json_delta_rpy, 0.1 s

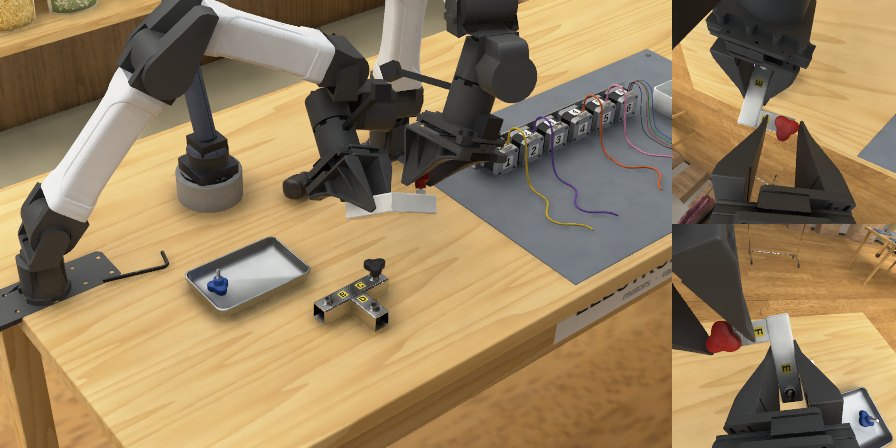R 324 62 145, 84 -31 -45, -14 -92 36, 25. L 334 118 169, 10 -39 -91, 3 92 -39, 40. Camera 1216 -700 986, -63 49 -60, 60 80 2

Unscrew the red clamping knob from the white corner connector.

{"right": {"grip": 0.19}, "left": {"position": {"x": -0.5, "y": 0.6, "z": -0.5}, "rotation": {"roll": 2.7, "pitch": -1.3, "yaw": -3.2}, "grip": 0.39}}
